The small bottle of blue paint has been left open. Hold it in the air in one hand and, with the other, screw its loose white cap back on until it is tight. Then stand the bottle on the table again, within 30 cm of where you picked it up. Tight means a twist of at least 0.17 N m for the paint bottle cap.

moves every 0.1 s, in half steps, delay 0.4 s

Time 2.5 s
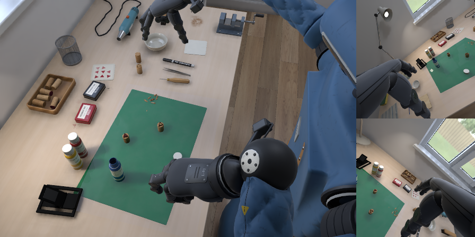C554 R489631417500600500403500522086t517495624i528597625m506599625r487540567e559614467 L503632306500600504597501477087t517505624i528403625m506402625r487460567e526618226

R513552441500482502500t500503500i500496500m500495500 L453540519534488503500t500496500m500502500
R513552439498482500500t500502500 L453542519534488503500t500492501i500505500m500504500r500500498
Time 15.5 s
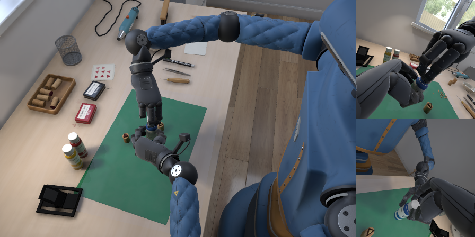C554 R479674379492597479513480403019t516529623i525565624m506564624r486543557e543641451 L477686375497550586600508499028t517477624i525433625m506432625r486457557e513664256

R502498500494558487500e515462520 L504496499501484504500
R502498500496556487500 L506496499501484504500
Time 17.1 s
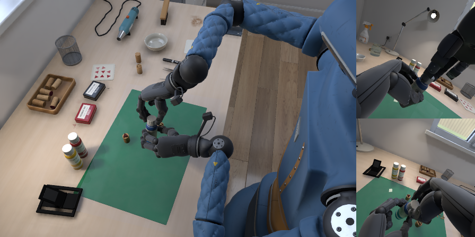C554 R479674379491597477423508563019t517528624i525565624m506563624r486543557e538630444 L478686375435540565575521562028t517477624i525433625m506432625r486457557e519684284

R502496498497544490500e491460462 L504496503501486504500
R502498498497536492500e492470469 L504498503501488504500t506471490m500516493r500500499e521516523
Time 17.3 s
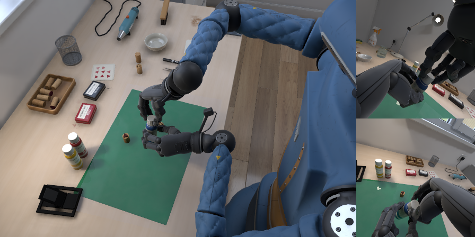C554 R479674379491597477439513578019t517528624i525564624m506563624r486543557e535629437 L478686375431539561571521567028t517477624i525433625m506432625r486457557e523687288

R502496498497530492500t509528490i499488497 L504498501502490502500
R504498501497524493500 L504498501502492502500e518514515
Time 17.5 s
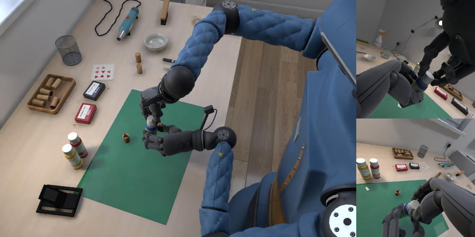C554 R479674378491597477458517589019t515528623i525564624m506564624r486543557e534624432 L478686375427537557566522571028t516477623i525433625m506432625r486457557e525689291

R502498500497520495500e496496485 L502498500500494502500
R502498498499514496500t511529490i499488496 L502496500500494502500e515510510
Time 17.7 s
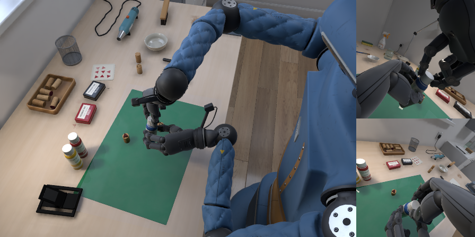C554 R479674378491597478473519594019t513528623i525563624m506564624r486543557e533620429 L478686375424536553563522575028t515476623i525433625m506431625r486457557e527691294

R502496498498510498500e499490490
R504498499498506498500
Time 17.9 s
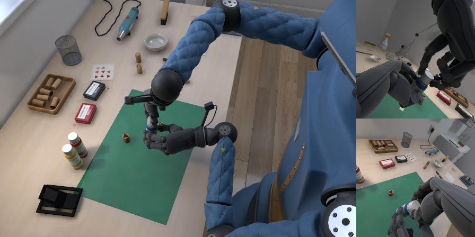C554 R479674378492597478483521596019t512528623i525563624m506564624r486543557e532620427 L479686375422535551560522577028t516477623i525433625m506431625r486457556e529692295

Rt512529489
L500498500t507472491m500517493
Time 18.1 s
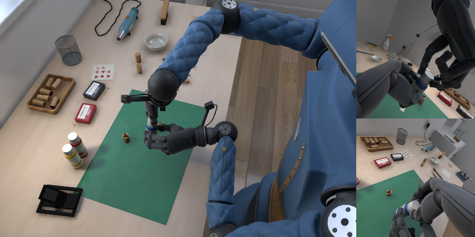C554 R478674379491597477490522597019t512528623i525563624m506564624r486543557e532619426 L479686375421535550559523577028t516476623i525433625m506432625r486457556e530693296

R502498500
Rt513529489
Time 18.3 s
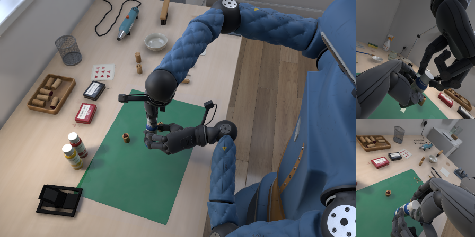C554 R479674378492597477492522597019t512528623i525563624m506564624r486543557e532618425 L479686375420535550559523578028t516476623i525432625m506431625r486457556e531693296

R502498500500500500500
R502496500500492502500 L500496500500500500500
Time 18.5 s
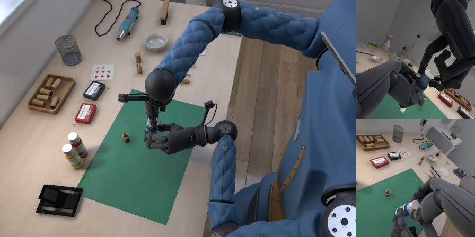C554 R479674378492597477492522597019t513528623i525563624m506564624r486543557e532618425 L479686375421535550559523578028t516476623i525432625m506431625r486457556e531693296

R504496501501488504500t508518495i499492498m500491497 L500496498500502500500
R504496499502488502500t501503500i500498500m500498500 L502496498500502500500
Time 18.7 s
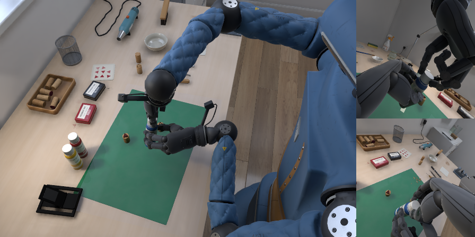C554 R479674378492597477492522597019t513528623i525563624m506564624r486543557e532618425 L479686375421535550559523578028t516476623i525432625m506431625r486457556e531693296

R502496498500492502500t499499500i500501500m500501500
Rt499499500i500501500m500502500 L500496500502500500500
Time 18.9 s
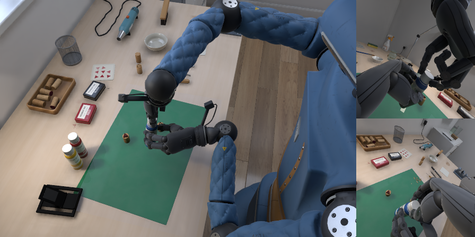C554 R478674379492597477489522597019t514528623i525563624m506564624r486543557e533618426 L478686375421535550559523577028t517476623i525432625m506432625r486457556e531693296

R502498500500500500500t500499500i500503500m500502500e500496498
R502496500500498500500t500499500i500502500m500503500
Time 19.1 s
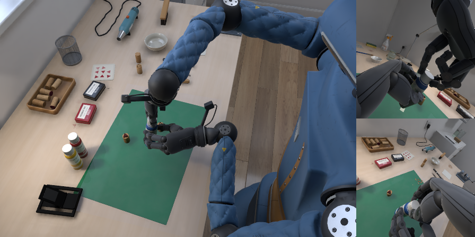C554 R479674378492597478483521596020t514527624i525564624m506564625r486543557e533617427 L479686375422536551561523576028t517477623i525432625m506432625r486457556e530693295

R504492501500496500500t501494499i501508500m500507500r500499503 L502496498500500500500
R504490503500494500500t503488499i501513500m500512500r500499505
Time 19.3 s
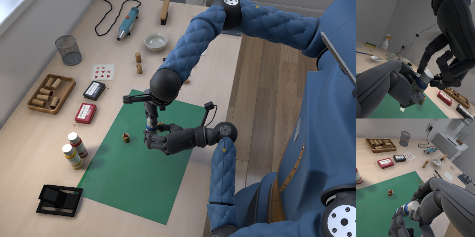C554 R479674378491597477481521596023t513525624i525565625m506565624r486543557e533617428 L478686375422535552561523576028t519477623i525433625m506433625r486457556e530693295

R504482503502486502500t503486499i502516500m500516500r500499505 L502498500t501471491m500514494
R503472505504476503500t502490500i501511500m500511500r500499505
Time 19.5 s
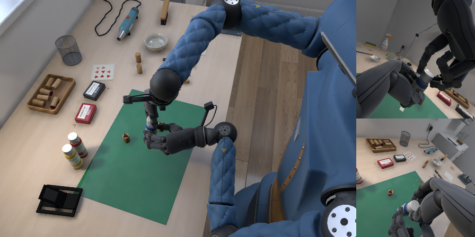C554 R479674378492597477480521596026t513524624i525567625m506567625r486543557e533616427 L478686375422535552561523576028t520477623i525433625m506433625r486457556e530693295

R505464509506470503500r500499505
R506462515506466503500r500499504
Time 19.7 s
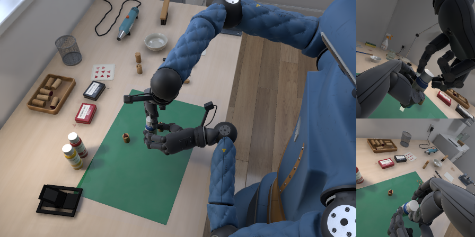C554 R479673379492597477479521596036t514519623i526573625m506572625r487542559e533616428 L478686375422535552561523576028t521477623i525433625m506434625r486457556e530693294

R507464519506464503500 L499496496500502498500
R508468525506464503500 L492498489502508498500
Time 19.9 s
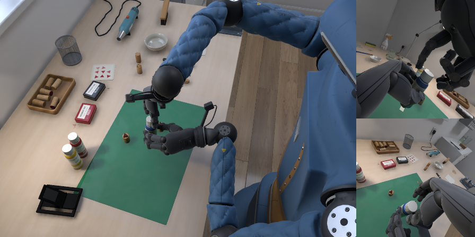C554 R479670379493597478470519594054t516511623i527582625m506582625r487541562e534614430 L478686375422535552561523576028t520477623i525433625m506433625r486457556e530693294

R512474530506464503500e524484544 L479498477503514496500t501470490
R512480532506464503500e527488548 L465498461505522495500
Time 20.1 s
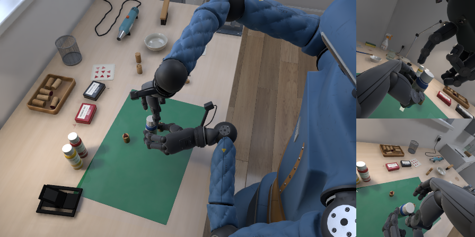C554 R480666382495598480455516588057t516509623i527583625m506583625r487541566e536612433 L478686375422536552561522576028t520477623i525433625m506433625r486457556e530693294

R511484534506464503500e526496546 L455496449507528491500
R511490536506464501500e529502551 L447496444510532489500
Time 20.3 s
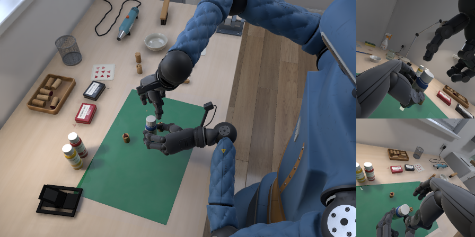C554 R480663384497598481446514583057t516509623i527584625m506583625r487541566e538610438 L477686374424536554563522575028t520477623i525433625m506433625r486457556e530693292

R513488538506464503500e531502549 L446494444509534491500
R513486536506464503500e535500550 L448496442509536491500
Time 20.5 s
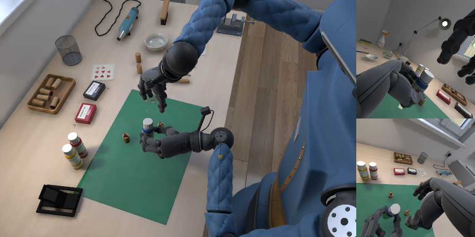C554 R481661387498598483435512575057t516509623i527584625m506583625r487541566e541608443 L474686370429536560569519570028t519477623i525433625m506433625r486457556e528692284

R513486536506464503500 L448498442510536489500
R513490536506464503500 L446504444510534489500t501471491i499515496
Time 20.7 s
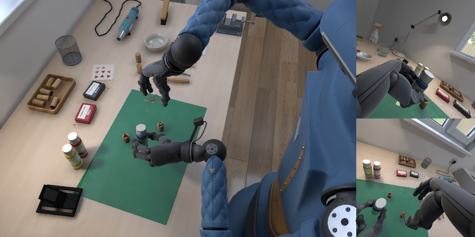C554 R483660393500599485423509563057t516509623i527584625m506583625r487541566e544608449 L467686363441537572580512559028t518477623i525433625m506433625r486457556e526689272

R513488536504464503500 L451514448507530491500e498448433
R513488536504464503500 L465532463507524493500e502468460
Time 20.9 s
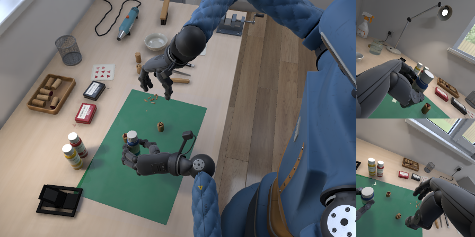C554 R484659396500599487416507554057t516509623i527584625m506583625r487541566e548608454 L463686359450536579586509551028t518477623i525433625m506433625r486457556e525684259

R513488538506464503500 L481540477505516497500
R513490538506464503500 L493536491
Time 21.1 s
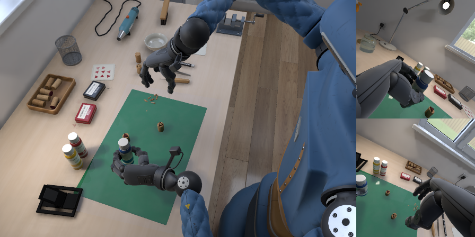C554 R485658400501599490410505542057t516509623i527584625m506583625r487541566e553609459 L457687353462535586592504539028t518477623i525433625m506433625r486457556e525678250

R513488536506464503500 L498524498
R513488536506464503500 L502512500
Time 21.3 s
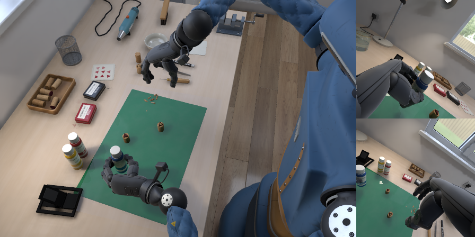C554 R486657404501600491404504529057t516509623i527584625m506583625r487541566e557610464 L453690349472533590595500530028t517477623i525433625m506433625r486457556e525674244

R513488536506464501500 L502504500t501482496i499509498m500509497
R513488536506466503500 L502500500500500500500t500497500i500502500m500502500
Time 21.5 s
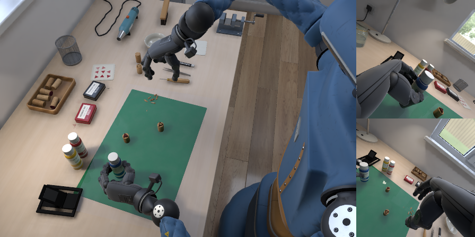C554 R487656408501600494401502516057t516509623i527584625m506583625r487541566e561611469 L452694348475533591596499527028t517478623i525433625m506433625r486457556e527675244

R512488530504470503500 Lt500501500i500499500m500499500
R509492522504478501500 Lt500501500i500498500m500498500
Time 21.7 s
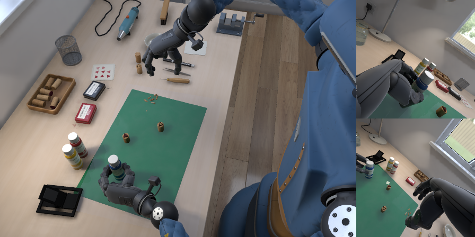C554 R488655412501600496400501502057t516509623i527584625m506583625r487541566e566612472 L452696348474533591596499527028t517478623i525433625m506433625r486457556e527676244

R506494513502486500500 Lt500501500i500497500m500498500
Lt501501500i500497500m500498500
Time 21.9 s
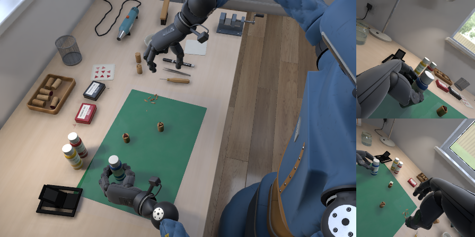C554 R489654416500600498401500489057t516509623i527584625m506583625r487541566e570614475 L452696348475533591596499527029t517479624i525433625m506433625r486457556e527676245

Lt501505499i501493499m500493499r500501503
Lt500509499i501488499m500489499r500502506
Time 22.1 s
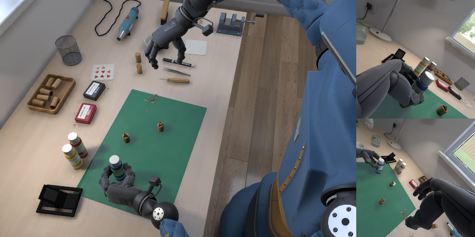C554 R490653419500600500402500480057t516509623i527584625m506583625r487541566e572615476 L452696348475533591596499527032t516480624i525432625m506431625r486457556e527676244

Lt500513500i501484500m500485500r500502507
R502498500 Li501487500m500487500r500502507
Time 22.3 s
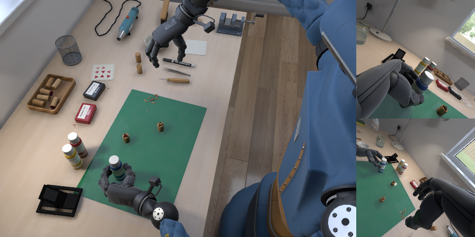C554 R490653420500600500403500477057t516509623i527584625m506583625r487541566e573615477 L452696348475533591596499527034t516481624i526430625m506430625r486457556e527676245

Lm500492500
Lr500500503
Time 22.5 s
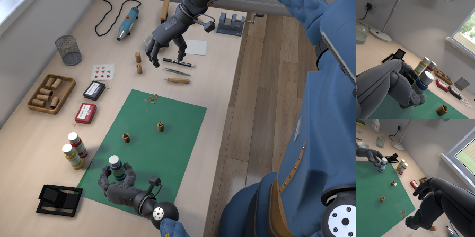C554 R490653420500600500403500477057t516509623i527584625m506583625r487541566e573615477 L452696348475533591596499527044t517485623i526425624m506424624r487458559e527676245

L502498498
Lr500500501
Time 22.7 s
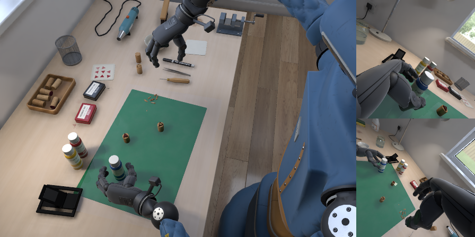C554 R490653420500600500403500477057t516509623i527584625m506583625r487541566e573615477 L452696348475533591596499527063t517493624i527413625m506414625r487460564e527676245

hold
hold
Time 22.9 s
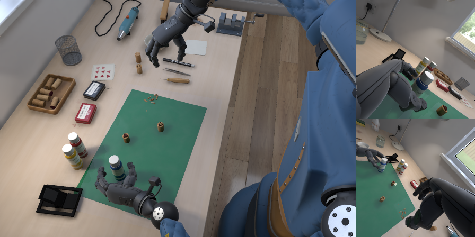C554 R490653420500600500403500477057t516509623i527584625m506583625r487541566e573615477 L452697348475533591596499527066t517495624i527412625m506412624r487460566e527676245

L503494494
L504492488
L507486479
L511478465
L516458448
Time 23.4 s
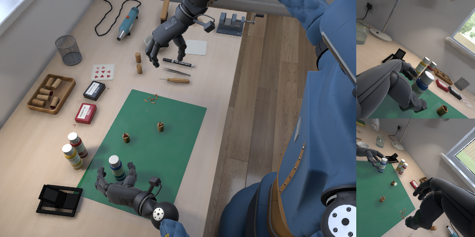C554 R490653420500600500403500477057t516509623i527584625m506583625r487541566e573615477 L452696348475533591596499527066t517495624i527412625m506412624r487460567e527676244

L519438436e511440439
L519426438
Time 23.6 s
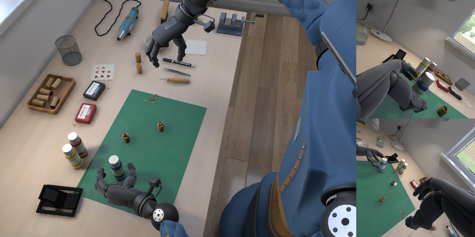C554 R490653420500600500403500477057t516509623i527584625m506583625r487541566e573615477 L452696346475533591596499527066t517495624i527412625m506412624r487460567e528675242

L516428448
L511444465
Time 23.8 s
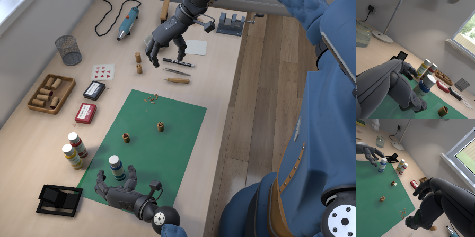C554 R490653420500600500403500477057t516509623i527584625m506583625r487541566e573615477 L454693341474533591596499527066t517495624i527412625m506412624r487460567e530671237

L507462479
L505480491
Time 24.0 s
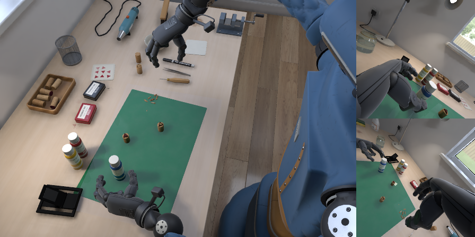C554 R490653420500600500403500477057t516509623i527584625m506583625r487541566e573615477 L456684333474533591596499528066t517495624i527412624m506412624r487460567e531664230

L503492496
hold
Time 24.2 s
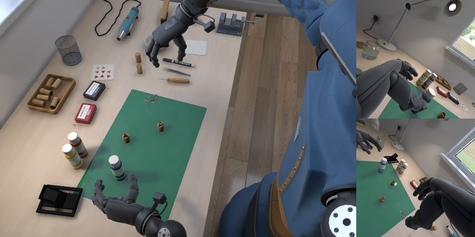C554 R490653420500600500403500477057t516509623i527584625m506583625r487541566e573615477 L457678329474533591596499528066t517495624i527412624m506412624r487460567e533658225

hold
hold
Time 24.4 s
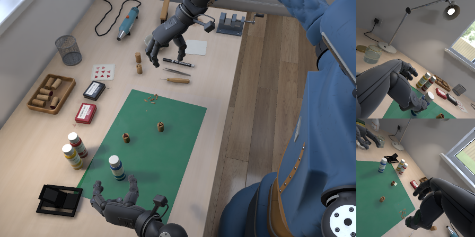C554 R490653420500600500403500477057t516509623i527584625m506583625r487541566e573615477 L458675327474533591596499527066t517495624i527412624m506412624r487460567e534657224

hold
hold
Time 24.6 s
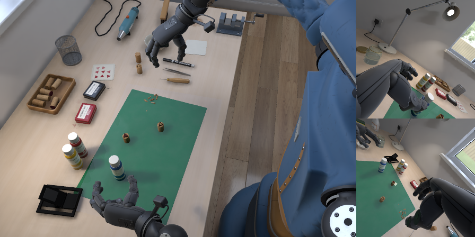C554 R490653420500600500403500477057t516509623i527584625m506583625r487541566e573615477 L458675327474533591596499527066t517495624i527412624m506412624r487460567e534657224

hold
hold
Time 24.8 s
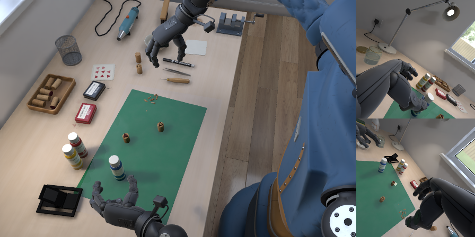C554 R490653420500600500403500477057t516509623i527584625m506583625r487541566e573615477 L458675327474533591596499527066t517495624i527412624m506412624r487460567e534657224

hold
hold
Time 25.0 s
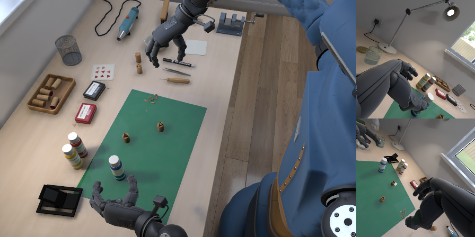C554 R490653420500600500403500477057t516509623i527584625m506583625r487541566e573615477 L458675327474533591596499527066t517495624i527412624m506412624r487460567e534657224

hold
hold
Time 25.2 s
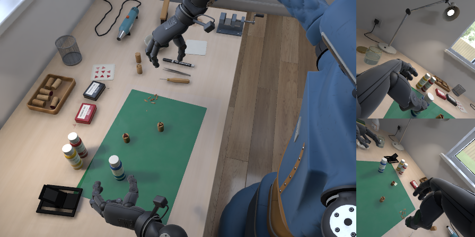C554 R490653420500600500403500477057t516509623i527584625m506583625r487541566e573615477 L458675327474533591596499527066t517495624i527412624m506412624r487460567e534657224

done
